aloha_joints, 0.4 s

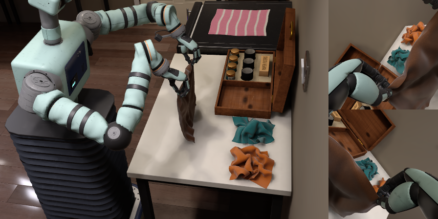R joints 72 31 -36 112 97 -141 114, 500 -48 239, 0 0 -100, 99 13 0, 0, tips 10 40 102, 18 42 103, 3 46 104. L joints 70 59 -40 117 96 -106 84, 508 153 240, -1 0 -100, -96 26 1, 0, tips 13 -35 103, 16 -47 105, 4 -46 104. Torso joints 242. Base. Camera 770 -1158 1087, -22 75 -62, 97 21 -10
[1.230, 1.026, -0.694, 2.038, 1.680, -1.857, 1.461, 0.00, 0.013, -0.035, 0.103, 0.016, -0.047, 0.105, 0.004, -0.046, 0.104, 1.259, 0.537, -0.633, 1.947, 1.691, -2.463, 1.985, 0.00, 0.010, 0.040, 0.102, 0.018, 0.042, 0.103, 0.003, 0.046, 0.104, 0.242, 0.000, 0.000, 0.000]

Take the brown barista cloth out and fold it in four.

[1.378, 0.968, -0.732, 1.952, 1.758, -1.922, 1.509, 0.00, 0.017, -0.060, 0.090, 0.017, -0.028, 0.096, 0.004, -0.039, 0.101, 1.357, 0.646, -0.622, 1.889, 1.790, -2.418, 1.948, 0.00, 0.016, 0.061, 0.090, 0.016, 0.029, 0.096, 0.004, 0.037, 0.100, 0.243, 0.000, 0.000, 0.000]
